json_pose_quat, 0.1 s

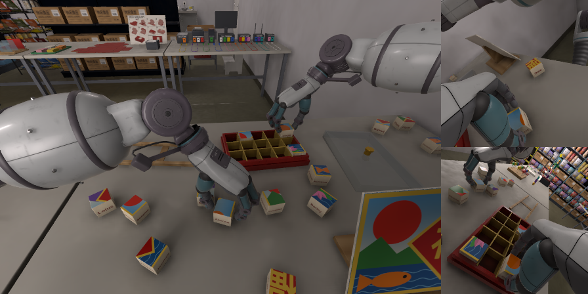R 713 -432 74, 2 -2 -100, 19 98 -2, 40, tips 21 28 153, 30 88 155, 6 88 154. L 496 -118 48, 0 0 -100, 58 81 0, 52, tips 21 -21 153, 30 -94 154, 6 -94 155. Base. Camera 267 -28 430, 73 -25 -63, -33 -94 0
{"right": {"position": [0.713, -0.432, 0.074], "rotation": [0.010, 0.095, 0.995, -0.011], "gripper": 0.040, "thumb": [0.021, 0.028, 0.153], "index": [0.030, 0.088, 0.155], "middle": [0.006, 0.088, 0.154]}, "left": {"position": [0.496, -0.118, 0.048], "rotation": [0.001, -0.307, -0.952, 0.001], "gripper": 0.052, "thumb": [0.021, -0.021, 0.153], "index": [0.030, -0.094, 0.154], "middle": [0.006, -0.094, 0.155]}, "base": [0.000, 0.000, 0.000]}

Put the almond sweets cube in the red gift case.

{"right": {"position": [0.714, -0.432, 0.072], "rotation": [0.001, 0.095, 0.995, 0.000], "gripper": 0.025, "thumb": [0.023, 0.037, 0.152], "index": [0.030, 0.081, 0.153], "middle": [0.006, 0.085, 0.153]}, "left": {"position": [0.495, -0.118, 0.046]}}
